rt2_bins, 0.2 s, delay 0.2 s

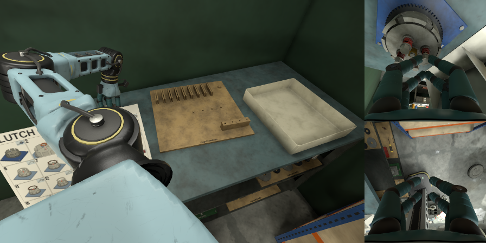R 434 -258 274, 0 0 -100, -30 -96 0, 15, tips 19 -16 131, 19 15 131, -19 16 131, -19 -16 131. L 93 673 120, -37 -13 -92, 34 -94 0, 6, tips 19 11 130, 19 -11 131, -19 -4 130, -19 6 130. Base. Head 58 49. Camera 92 68 640, 34 56 -75, 85 -52 0

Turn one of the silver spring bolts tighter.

0 128 128 128 128 128 128 221 128 128 128 128 128 128 128 128 128 128 128 128 128 129 128 128 129 105 255 128 128 128 128 128 128 128 128 128 128 128 128 128 128 128 128 128
